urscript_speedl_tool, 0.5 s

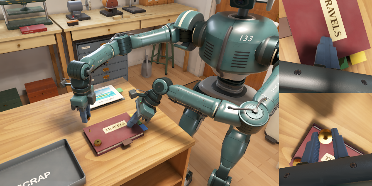R -205 552 663, 0 100 1, 18 0 98, 23. L -30 576 654, -57 82 -5, -9 0 100, 0. Base. Camera 617, 1 55 84, 100 -1 0

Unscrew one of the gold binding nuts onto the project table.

speedl(in_tool([0.044, 0.052, 0.017, 0.00, -0.01, 1.76]), a=5) # right
rq_move(226) # right
speedl(in_tool([0.000, 0.000, 0.000, 0.00, 0.00, 0.00]), a=5) # left
rq_move(255) # left
set_base([0.000, 0.000, 0.000])
